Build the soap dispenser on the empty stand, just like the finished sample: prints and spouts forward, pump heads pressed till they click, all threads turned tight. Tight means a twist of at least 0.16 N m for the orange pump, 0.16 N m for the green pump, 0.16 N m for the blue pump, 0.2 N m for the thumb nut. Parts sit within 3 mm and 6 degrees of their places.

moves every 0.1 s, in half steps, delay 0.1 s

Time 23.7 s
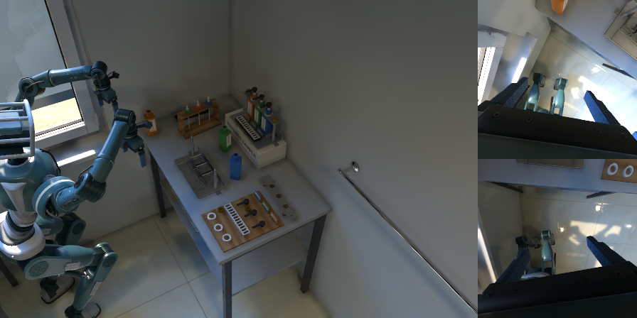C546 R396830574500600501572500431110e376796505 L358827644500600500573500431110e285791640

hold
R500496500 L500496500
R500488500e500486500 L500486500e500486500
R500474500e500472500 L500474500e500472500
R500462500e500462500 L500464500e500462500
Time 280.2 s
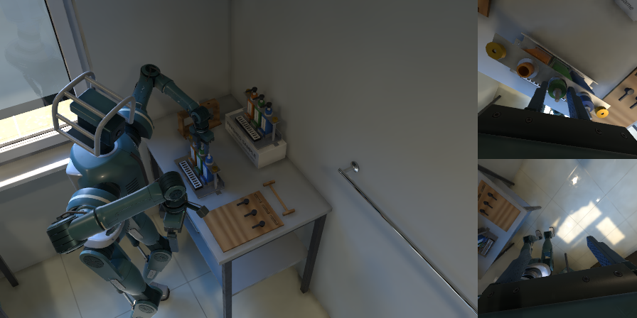C546 R457779448501600500488500401110e390746423 L462868624500600501576500435038e404797669

L499438514500490500500
L495448535500476500500
L491462573500454500500
L488472606500434500506
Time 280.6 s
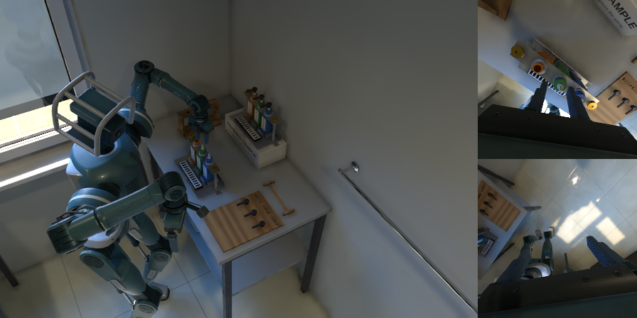C546 R457779448500600500488500401110e390746423 L461856630500600501584500445038e399792669

L486480620500424500500
L486486622500420500500e453468489
L486492624500420500500
L484496624500422500500
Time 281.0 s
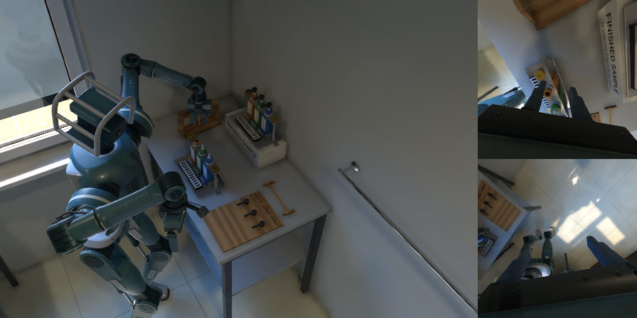C546 R457779448501600500488500401110e390746423 L458852656500600500600500500044e386782666

L484498624502420502500
L484502622502420502500
L484506624502422500500
L486510620502424500500
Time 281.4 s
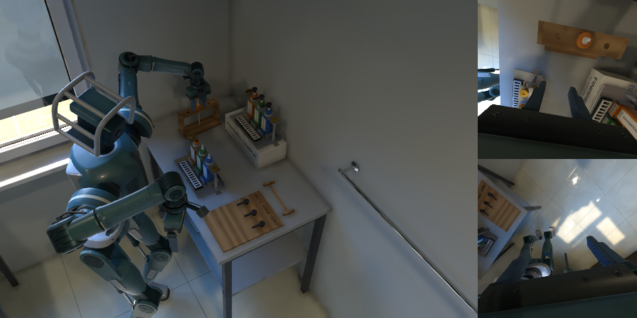C546 R457779448501600500488500401110e390746423 L455852683500600500582501557044e384779665

L489516608502432500500
L491522587502444500500
L493522555502466500500
L497520526502484500500
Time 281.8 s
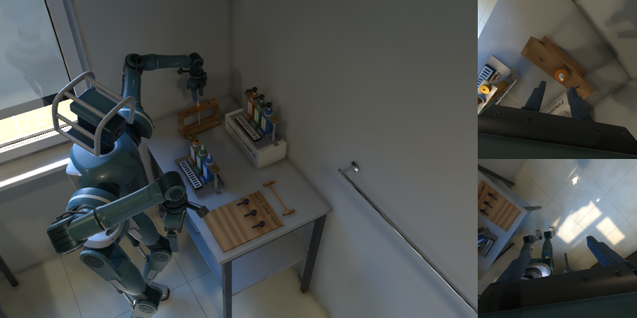C546 R457779448501600500488500401110e390746423 L452856705500600500546500589044e390783667

L501516508500494500500
L502510500
hold
L500502500
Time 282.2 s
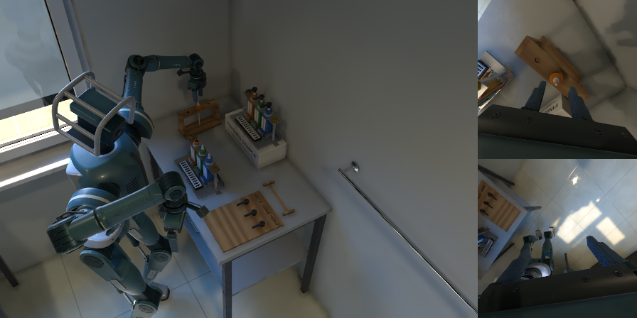C546 R457779448501600500488500401110e390746423 L452858706500600499543501590044e391784667

hold
hold
hold
L500520496
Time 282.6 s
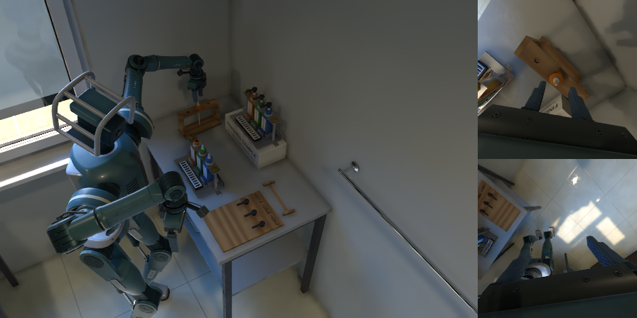C546 R457779448501600500488500401110e390746423 L452858707500600500543500590044e391784667

L497540494e500512502
L498550496
L500552500
L500542500
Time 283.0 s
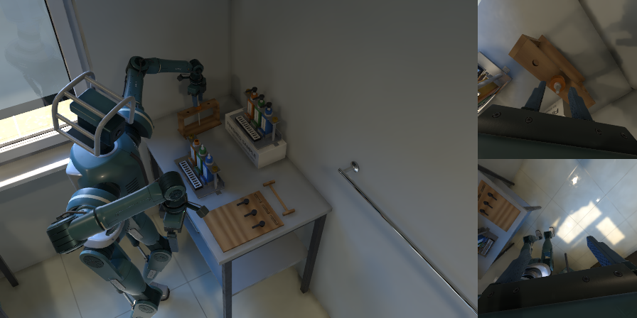C546 R457779448501600500488500401110e390746423 L452867706500600499543500590044e392786668

L500530500
L500516500
hold
hold
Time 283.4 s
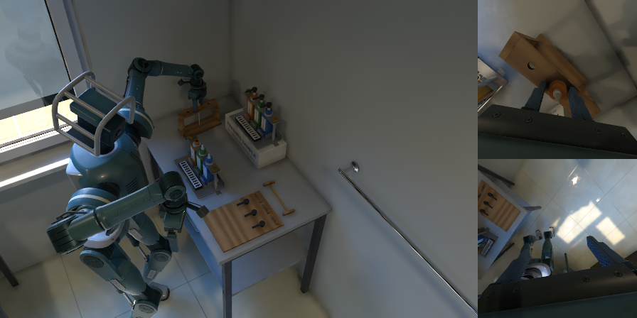C546 R457779448501600500488500401110e390746423 L452873706500600500543500590044e394788668

L500500500500500500477
hold
hold
hold
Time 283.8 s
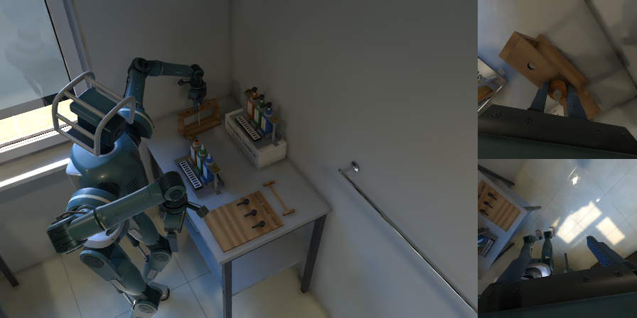C546 R457779448501600500488500401110e390746423 L452873706500600500543500590032e394788668

hold
hold
hold
Le490514501
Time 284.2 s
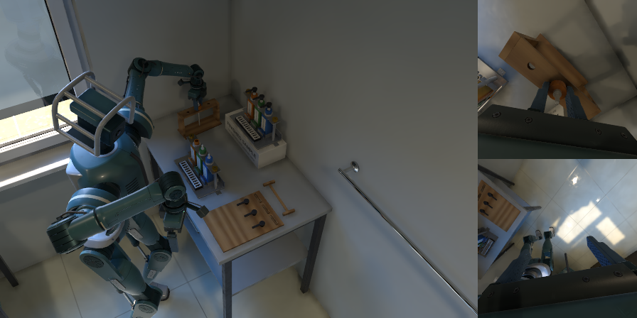C546 R457779448501600500488500401110e390746423 L452873706500600500543500590032e394788668

Le484522502
Le490522503
Le490518501
L500500500e490520501
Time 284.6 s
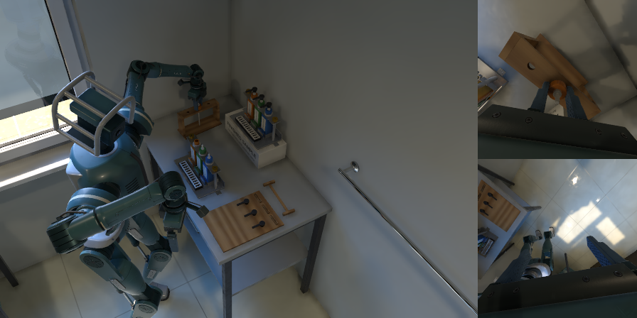C546 R457779448501600500488500401110e390746423 L452873706500600500543500590032e392792669

Le490522501
hold
Le492518501
Le490524501
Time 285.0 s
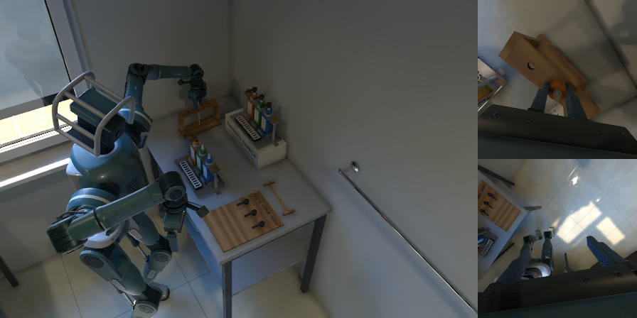C546 R457779448501600500488500401110e390746423 L452872706500600500543500590032e390796669

Le490522499
Re502500500 Le492520499
Re498500500 Le492526499
Le496524498
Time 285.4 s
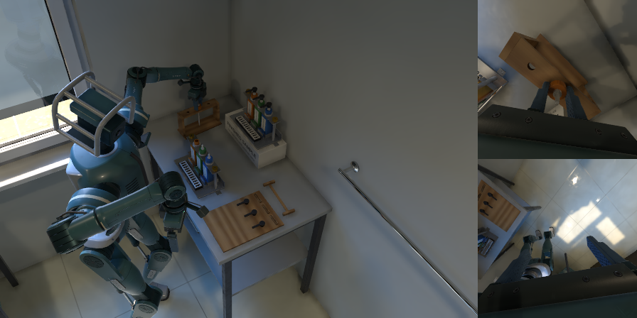C546 R457779448500600500488500401110e390746423 L452872706500600500543500590032e388801669

Le496520498
Le494522497
hold
hold
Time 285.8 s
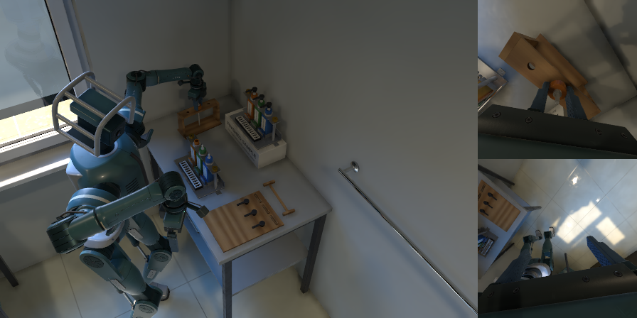C546 R457779448501600500488500401110e390746423 L452872706500600500543500590032e387806669

hold
hold
L500470500
L500438500
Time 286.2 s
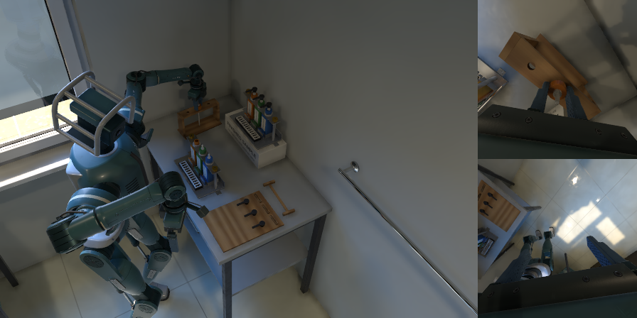C546 R457779448501600500488500401110e390746423 L452872706500600500543500590032e387806669

L500408500
L502392500
L502390500e510494501
L502400496500496500500e516498502
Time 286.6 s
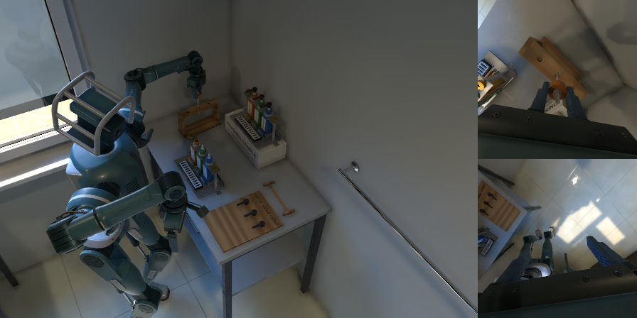C546 R457779448501600500488500401110e390746423 L452848706500600500543500590032e387804669

L512424483500482500500
L527448465500462502500
L539464444500436502500
L545472425500414500500
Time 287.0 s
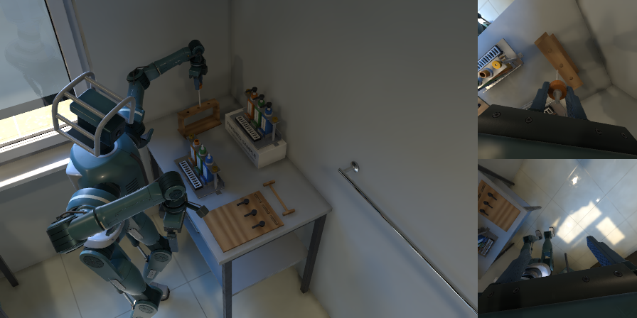C546 R457779448501600500488500401110e390746423 L457835699500600500516500599032e391803669

L542478417500406500500
L534482416500406500500
L524486417498406500500e514502499
L516488416498404500500e510506497
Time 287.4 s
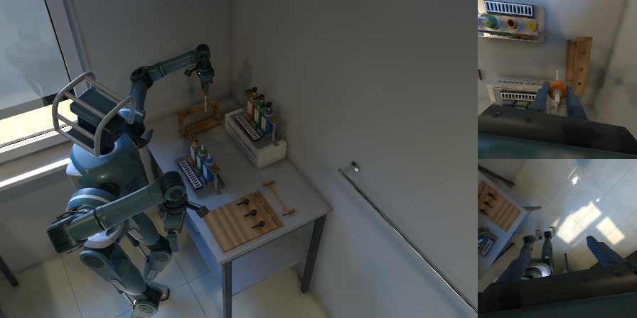C546 R457779448501600500488500401110e390746423 L464831683500600501456499590032e394802669

L508492417500404500500
L500494416500404500500
L490496415498404500500
L482496415498404500500
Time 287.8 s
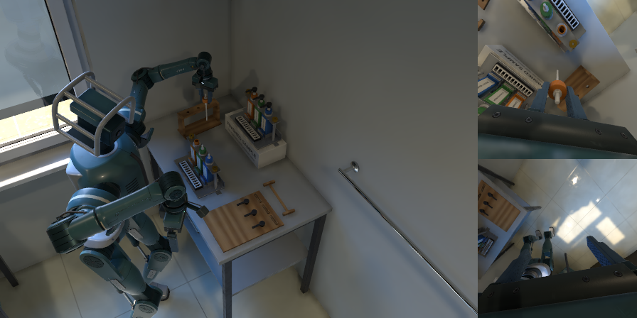C546 R457779448501600500488500401110e390746423 L465829664500600501408500539032e395803669

L472500416498406500500
L466504417498408500500e486506499
L462510425498416500500e488510497
L464514439498430500500
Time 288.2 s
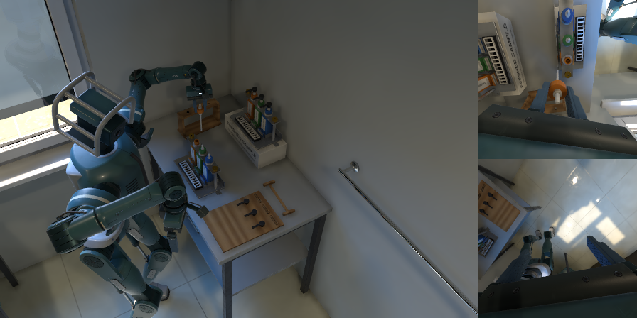C546 R457779448500600500488500401110e390746423 L457830645500600500406501465032e392804669

L474516460498452500500
L486518477498474502500
L495514490498490502500
L498510498500496500500
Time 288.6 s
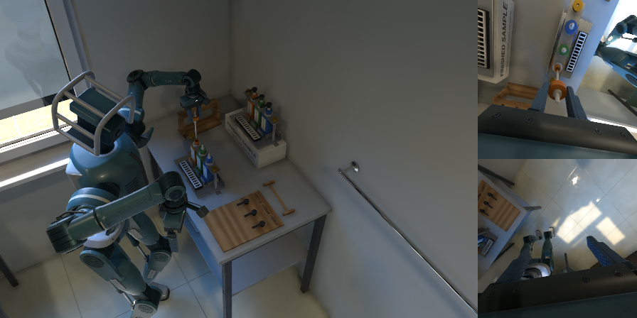C546 R457779448501600500488500401110e390746423 L454834639500600500417500444032e390804669

hold
L500502500
hold
hold
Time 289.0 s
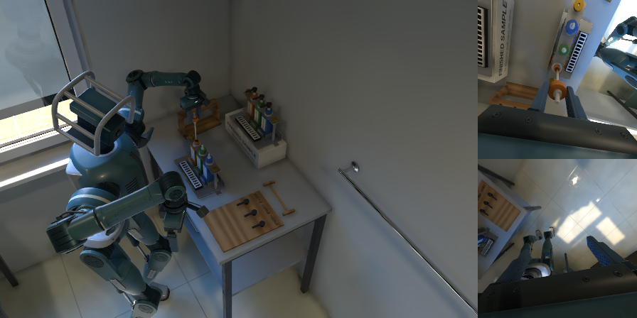C546 R457779448501600500488500401110e390746423 L454834639500600500418500443032e389805669

hold
L500508502
L500516502500502498500
L498522500
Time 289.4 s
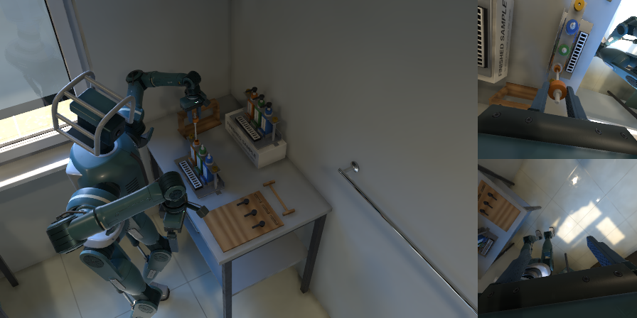C546 R457779448501600500488500401110e390746423 L454836639501600500417500444032e389805669

L498530500
L500558500
L500586500e483504496
L500600502e482506498
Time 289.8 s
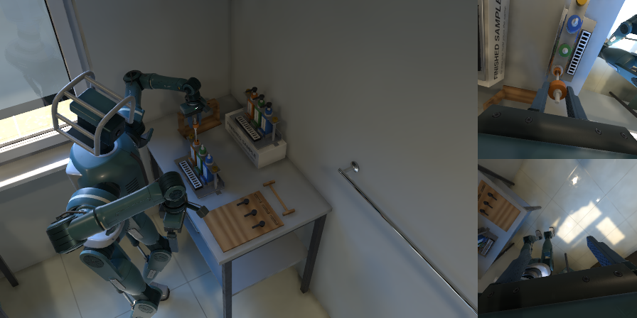C546 R457779448501600500488500401110e390746423 L454846639501600500417500444032e386805669

L500598502
L500574500
L500544500
L500518500
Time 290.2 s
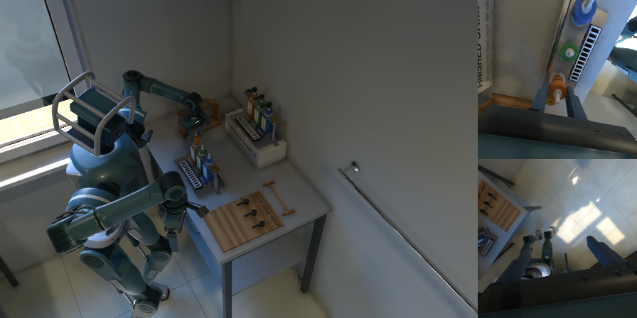C546 R457779448501600500488500401110e390746423 L454864639501600500417500444032e384805668

L500504500
hold
hold
hold
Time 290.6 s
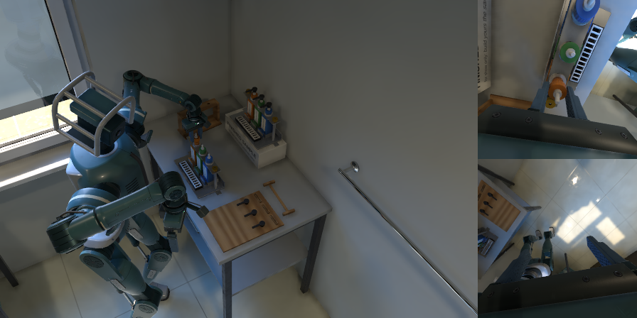C546 R457779448501600500488500401110e390746423 L454865639501600500417501444032e384804668

L500506500502500500500
L500514498502498500500
L500518498
L500516500
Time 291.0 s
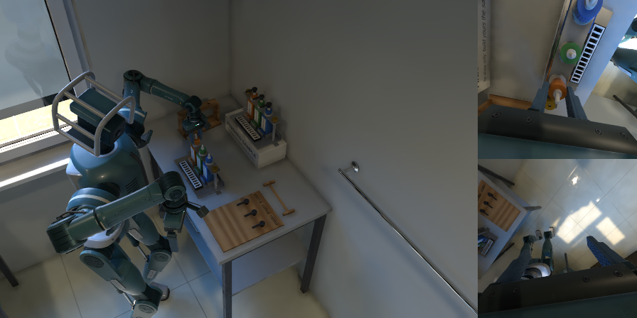C546 R457779448501600500488500401110e390746423 L454868639501600501418501443032e385804669

L500510502
hold
hold
L500502500500524500500
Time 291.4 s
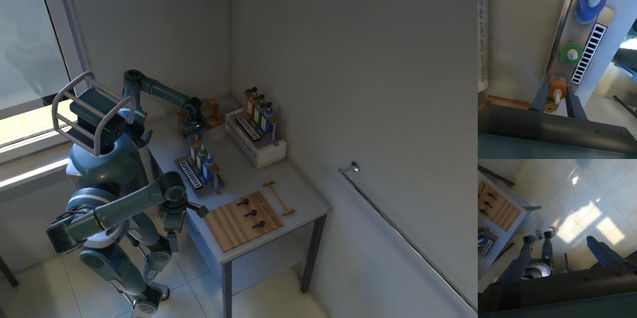C546 R457779448501600500488500401110e390746423 L454869639501600500418501443032e385804669

L500502500500550500500
L500502500500578502500e502504500
L500502500502600502500
L500502500502610500500
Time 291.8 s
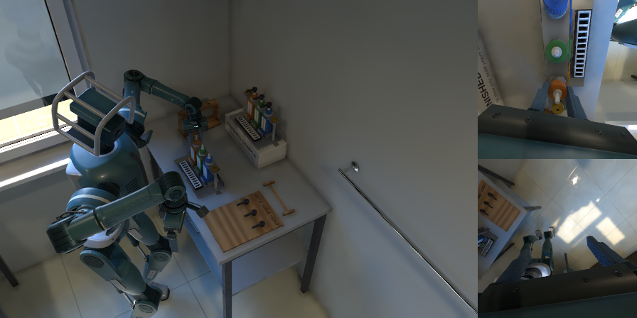C546 R457779448501600500488500401110e390746423 L454869639501600500400501494032e385804669

L498502500500610500500
L498502500502610500500e498498500
L500502500502612500500
L500502500502612500500e498500500
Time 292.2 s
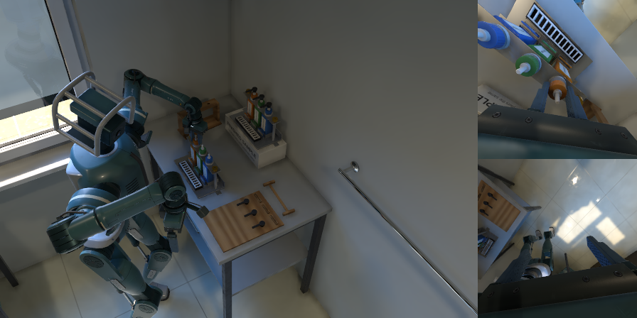C546 R457780448501600500488500401110e390746423 L454869639501600500422501562032e385803669

L500502500500610500500
L498502500500610500500
L498502500502610500500e500502498
L500502500502610500500
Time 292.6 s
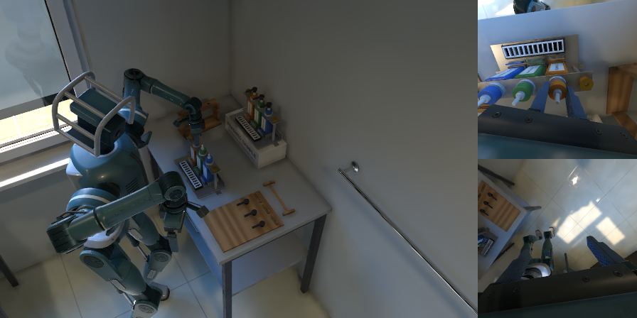C546 R457779448501600500488500401110e390746423 L454869639501600500504500600032e385803669

L500502500502612500500
L498502502502612500500e498496500
L498502502502610500500
L500502502502610500500e500504498
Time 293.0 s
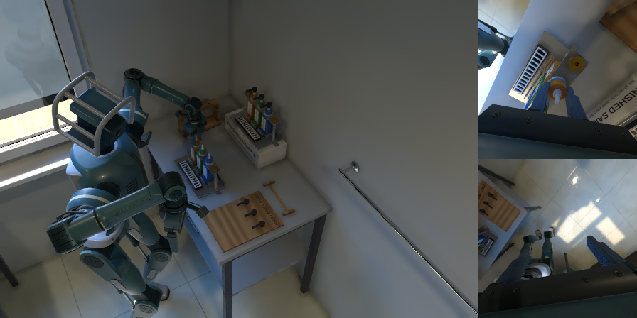C546 R457779448501600500488500401110e390746423 L454869639501600500576500564032e385802669

L500502500502610500500
L500502500502612500500
L500502500502612500500
L500502502502610500500e496498500
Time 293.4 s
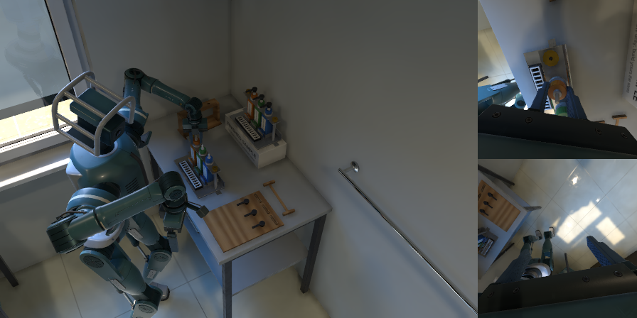C546 R457779448501600500488500401110e390746423 L454869639500600500600500497032e386802669

L500502502502610500500
L500502500500612500500
L500502500500612500500e498498498
L500502500500610500500
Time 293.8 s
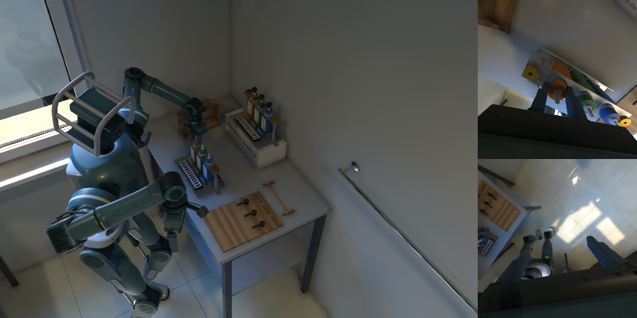C546 R457779448501600500488500401110e390746423 L454870639500600500557500418032e386801669

L500502500500606500500
L500502500500588500500e498500502
L500502500500564500510
L500502500500534500509
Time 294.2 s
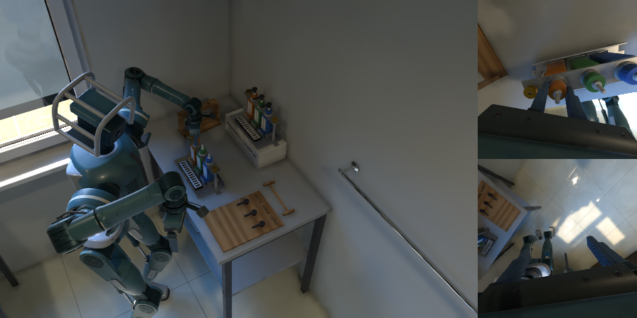C546 R457779448501600500488500401110e390747423 L454870639501600500495500400037e386801669

hold
hold
L500500500500496500500
L500500500500476500500
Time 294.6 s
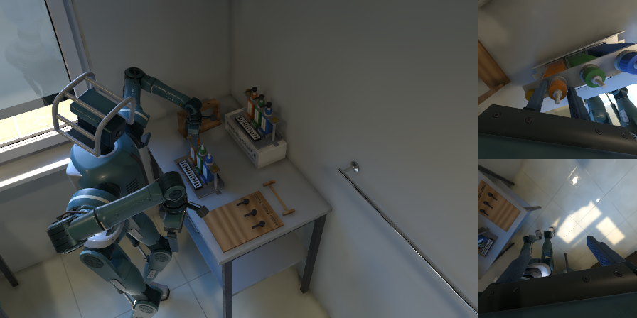C546 R457779448501600500488500401110e390746423 L454870639501600500491500400041e386801669

L500500500500450500500
L500498500500420498500e498506500
L500498500500396498500
L500500500500386500500
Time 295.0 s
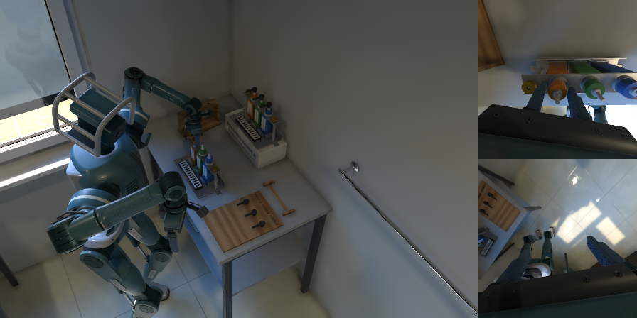C546 R457779448501600500488500401110e390747423 L454870639501600501545500411041e385801669

Re500500498 L500500500500384500500e500504500
L500500500500382500500
L500500500498384498500
Re500500498 L500500500500384498500e498504500
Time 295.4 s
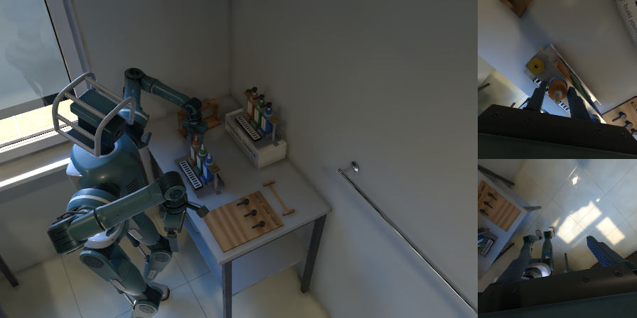C546 R457779448501600500488500401110e390747423 L454870639500600501594500467041e386802669

L500500500500384500500
L502500500500384500500
L500500500500384498500e498502498
L500498500500384498500
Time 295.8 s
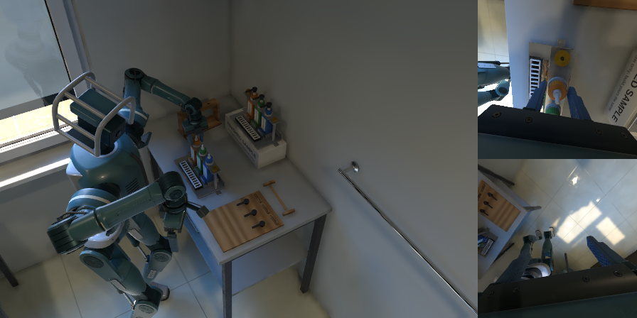C546 R457779448501600500488500401110e390747423 L454870639501600501580499560041e386802669

L500498500500382500500
L500500500498382500500e498504498
L500500500500384498500
L500500500500384500500
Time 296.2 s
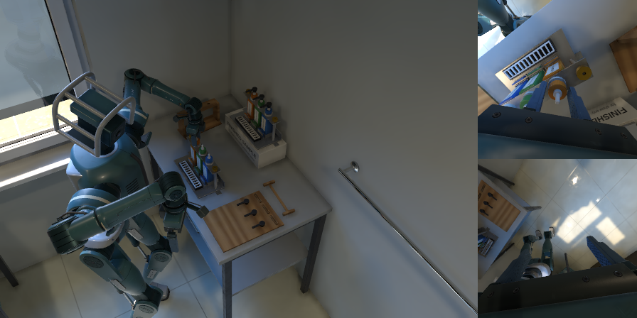C546 R457779448501600500488500401110e390747423 L454869639501600500515500599041e385802669

L500500500500388500500e500506498
L500500500500408500500
L500500500500434498480
L500500500500464500500
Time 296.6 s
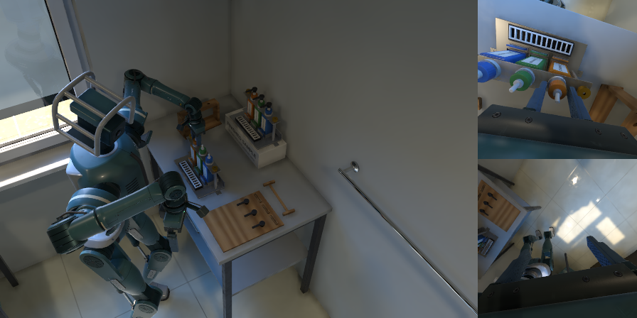C546 R457779448500600500488500401110e390746423 L454869639501600501440500580036e385803669

L500500500
hold
hold
hold
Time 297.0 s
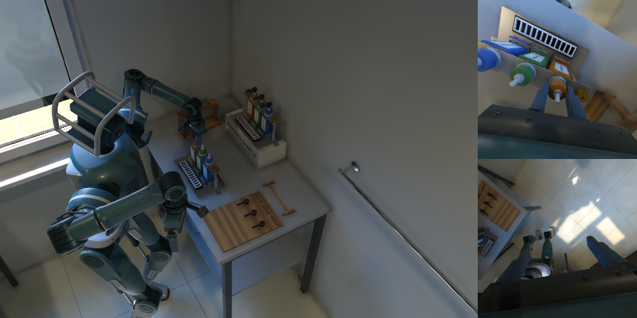C546 R457779448501600500488500401110e390746423 L454869639501600501436500577032e385803669

L500500500500524500500
L500500500500552500500
L500500500500582500500e496500500
L500500500500604500500
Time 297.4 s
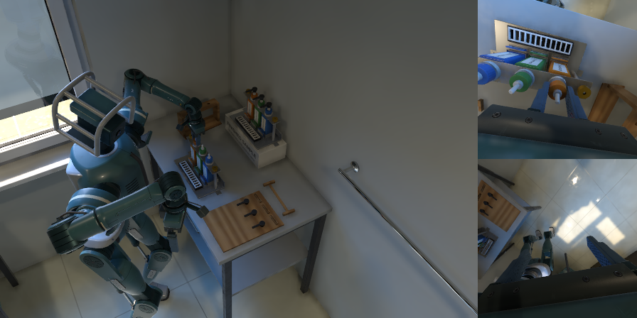C546 R457779448501600500488500401110e390746423 L454869639501600501458500591032e385803669

L500500500500614500500
L500500500500618502500e500500500
L500500500502616502500
L500500500502616502500
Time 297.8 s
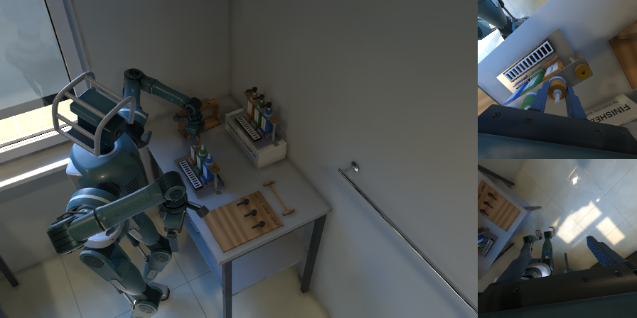C546 R457779448501600500488500401110e390747423 L454870639501600500541499591032e385803669

L498500500500616502500e498498500
L498500502500616500500
L500500502502618500500
L500500500502616502500e504500500
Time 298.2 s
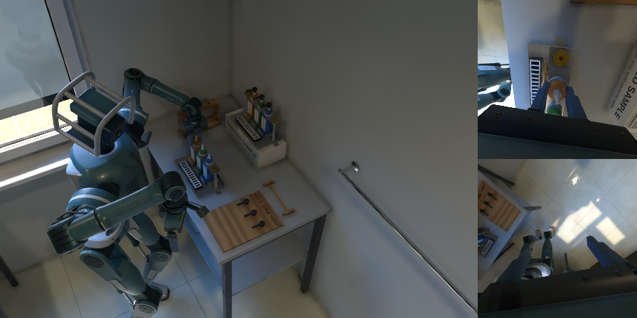C546 R457779448501600500488500401110e390746423 L454870639501600500596499527032e385802669

L500500500502616502500
L500500500502616500500
L498500500502616500500e500498498
L498500500502616500500
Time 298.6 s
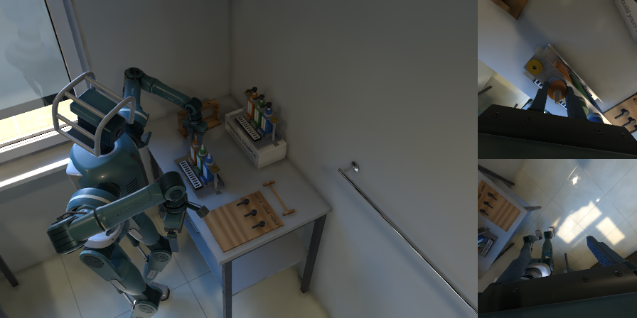C546 R457779448501600500488500401110e390747423 L454870639501600500576499435032e386801669

L498500500502616500500
L498500500502612500500e500500502
L498500500502592502500
L498500500502568502510
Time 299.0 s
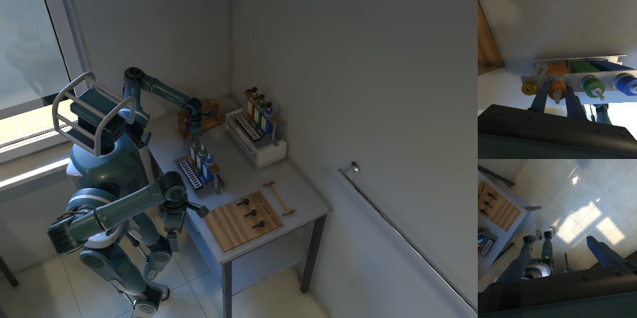C546 R457779448501600500488500401110e390747423 L454870639501600500513500401032e386801669

L498500500500536500509
L498500500500512500500
hold
L502500500502496500500
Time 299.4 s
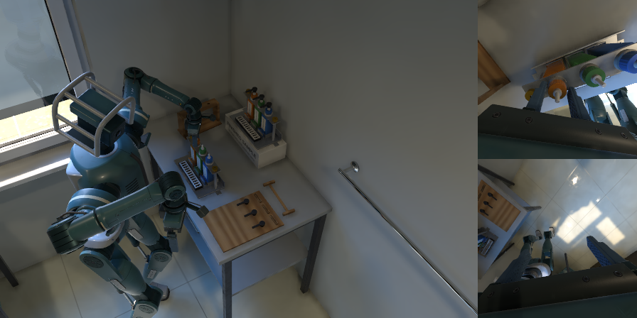C546 R457779448501600500488500401110e390747423 L453870639501600500490500401041e385801669

L502500500502474500500
L500500500500448500500
Re500500498 L500500500500420500500e498508500
L500500502500396500500
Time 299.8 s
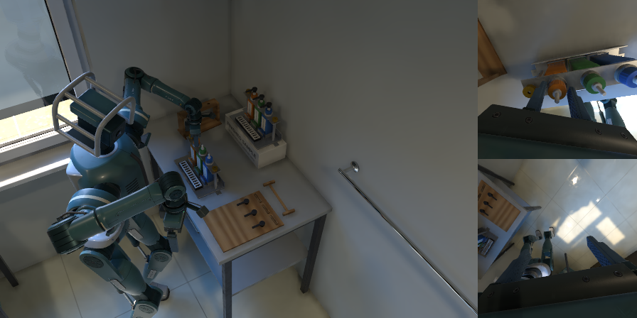C546 R457779448501600500488500401110e390747423 L454870639501600501517501401041e386801669

L500500500500384498500
L500500500500382498500
Re500498500 L500500500498384498500e498506500
L500500500498382500500
